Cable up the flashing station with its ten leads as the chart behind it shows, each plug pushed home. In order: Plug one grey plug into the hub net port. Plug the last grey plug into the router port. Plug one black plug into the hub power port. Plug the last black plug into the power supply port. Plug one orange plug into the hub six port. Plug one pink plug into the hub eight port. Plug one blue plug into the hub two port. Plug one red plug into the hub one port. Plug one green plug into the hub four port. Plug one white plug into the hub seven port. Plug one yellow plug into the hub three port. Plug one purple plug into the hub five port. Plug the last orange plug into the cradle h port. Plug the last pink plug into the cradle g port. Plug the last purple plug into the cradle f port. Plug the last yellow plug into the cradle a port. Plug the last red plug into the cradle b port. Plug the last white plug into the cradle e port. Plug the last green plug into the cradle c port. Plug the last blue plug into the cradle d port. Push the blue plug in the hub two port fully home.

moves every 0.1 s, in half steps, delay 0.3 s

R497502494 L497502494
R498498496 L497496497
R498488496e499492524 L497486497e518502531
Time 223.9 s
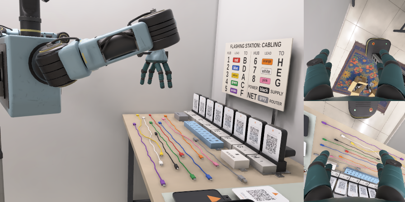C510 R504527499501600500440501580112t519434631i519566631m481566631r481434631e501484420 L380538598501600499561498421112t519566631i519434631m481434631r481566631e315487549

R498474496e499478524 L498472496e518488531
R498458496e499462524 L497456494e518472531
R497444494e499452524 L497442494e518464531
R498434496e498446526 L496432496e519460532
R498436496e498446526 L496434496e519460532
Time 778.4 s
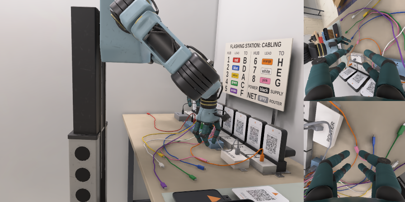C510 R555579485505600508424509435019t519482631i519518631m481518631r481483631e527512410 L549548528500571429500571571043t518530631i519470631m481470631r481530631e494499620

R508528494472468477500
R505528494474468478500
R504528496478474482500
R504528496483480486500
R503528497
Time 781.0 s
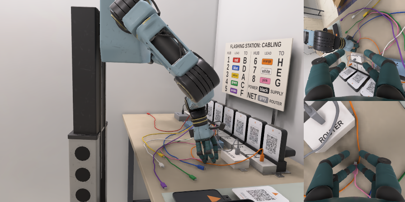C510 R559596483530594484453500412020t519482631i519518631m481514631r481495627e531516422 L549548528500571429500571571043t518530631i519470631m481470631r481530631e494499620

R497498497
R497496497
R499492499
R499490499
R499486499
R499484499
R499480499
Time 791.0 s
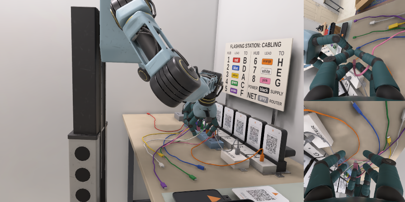C510 R550569490500591542400500500039t519472631i519527631m481529631r481473631e514515399 L545568503495556417463576553000t519506631i519493630m481490631r481510631e494522601

R614512442506504500500 L569454499548506493500
R618512441507504498500 L572466499551506493500
R621512441507504498500 L572482499551506493500
R620512439507504498500 L571494498552506494500
R620512442507506498500 L571502498552506494500
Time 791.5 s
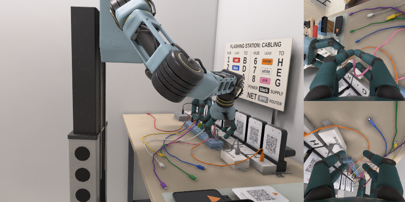C510 R565569479500590545400500502039t519472631i519527631m481528631r481473631e516511397 L554561503495572431467564569000t519506631i519493630m481490631r481510631e506521598

R606510448 L571506498552506494500
R585508459503504497500 L571508500552506491500
R556506473 L569510499552508491500
R529502483500502497500 L569510499552508491500i500503499
L564522499547506494500
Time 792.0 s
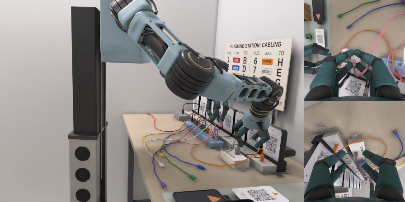C510 R590572467501587549400499504039t519472631i519527631m481528631r481473631e523510402 L569561503496592460472537589000t519506631i519493630m481490631r481510631e525518585

R501498499 L557542501538504494500
L548568504527502495500
L538586506515502495500
L530586509t500493497i500510495m500512495r500488495
L523570508t500483490i500525485m500527485r500473484
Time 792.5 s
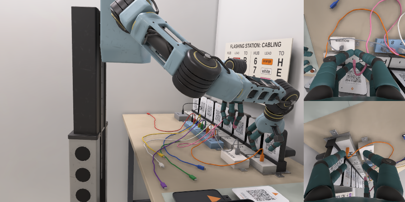C510 R597572463503587550400500505039t519472631i519527631m481528631r481473631e527510405 L583565503498600493478506597000t519506631i519493630m481490631r481510631e538511568

L517550505t500475483i500536472m500538472r500461471
L511530502t500475483i500536472m500538471r500461470
L507518501
L503508503
hold
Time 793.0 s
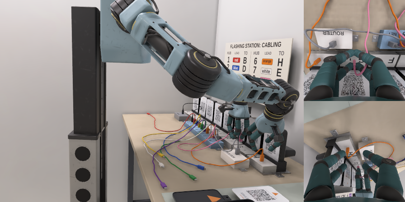C510 R597572463503587550400500505039t519472631i519527631m481528631r481473631e527510405 L590580504500600500478499598000t519504629i519494630m481492630r481509631e539512559

hold
hold
hold
hold
R497498503 L497500503
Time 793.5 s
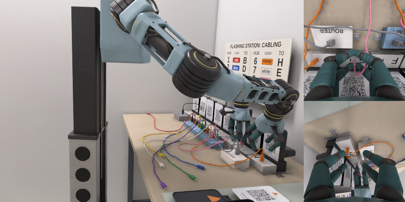C510 R597573463503587550400500505039t519472631i519527631m481528631r481473631e527510405 L591582504500600500479500598000t519503629i519494630m481492630r481509631e538512558

R499498504
hold
R497498503 L497498503
hold
L497498503
hold
Lt500492495i500520488
Lt500513502i500490501
hold
Li500489502
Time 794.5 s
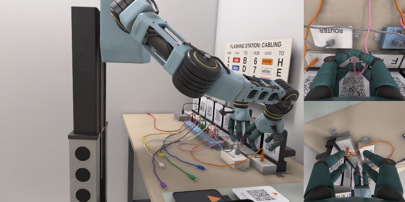C510 R597572464503587550400500505039t519472631i519527631m481528631r481473631e527510405 L591582504500600500478500598000t519503629i519494630m481492630r481509631e538512559

hold
hold
hold
hold
hold
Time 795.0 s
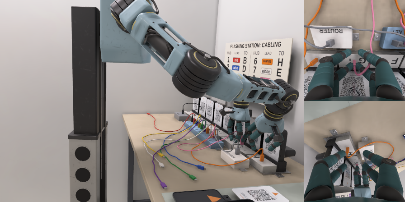C510 R597572464503587550400500505039t519472631i519527631m481528631r481473631e527510405 L591582504500600500478500598015t519516631i519485631m481492630r481509631e538512559

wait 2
L500498500
L503500497500500503500
L505500494
L507500493499500504500
L507500493499500504500
L508502491500500506500
L508502491500500506500
